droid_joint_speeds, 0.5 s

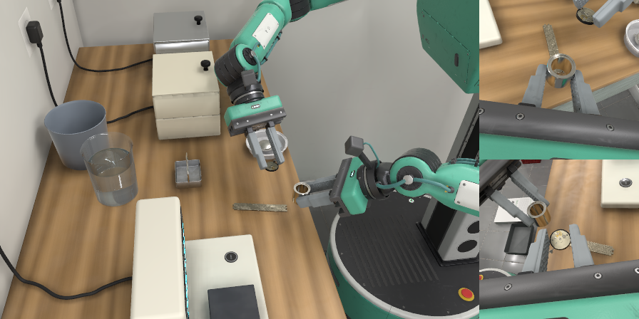R joints 76 0 -83 65 -62 52 -55, 597 259 100, -22 80 -56, 97 24 -4, 26. L joints 7 77 -25 127 48 -31 -154, 537 323 61, 72 -41 -57, -49 -87 0, 31. Torso joints 622. Camera 751 905 674, -11 -75 -65, -99 14 1

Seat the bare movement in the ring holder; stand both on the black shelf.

[0.05, -0.34, 0.06, -0.59, 0.31, 0.66, -0.74, 0.81, 0.00, 0.00, 0.00, 0.00, 0.00, 0.00, 0.00, 0.82, 0.001]
